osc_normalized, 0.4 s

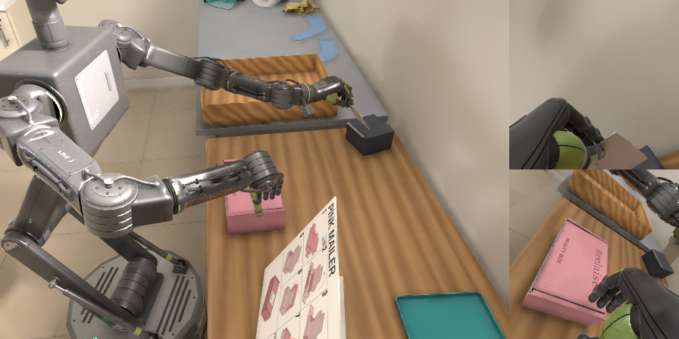R 519 -97 910, 0 1 -100, -4 100 1, 44, tips 15 18 124, 21 77 126, 4 76 125, -13 77 122, -27 79 109. L 726 316 978, 61 36 -71, -61 -36 -71, 0, tips 15 -43 125, 22 -53 126, 4 -53 126, -12 -47 121, -27 -50 109. Base. Camera 661 -858 1639, -15 77 -62, 98 17 -3

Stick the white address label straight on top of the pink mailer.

[0.141, 0.083, -0.050, 0.022, 0.009, 0.248, 0.08, 0.000, 0.000, 0.000, 0.000, 0.000, 0.000, 0.000, 0.000, 0.000, 0.000, 0.000, 0.000, 0.000, 0.000, 0.000, -0.365, -0.439, -0.002, 0.008, 0.003, -0.109, 1.00, 0.000, 0.000, 0.000, 0.000, 0.000, 0.000, 0.000, 0.000, 0.000, 0.000, 0.000, 0.000, 0.000, 0.000, 0.000, 0.000, 0.000, 0.000]
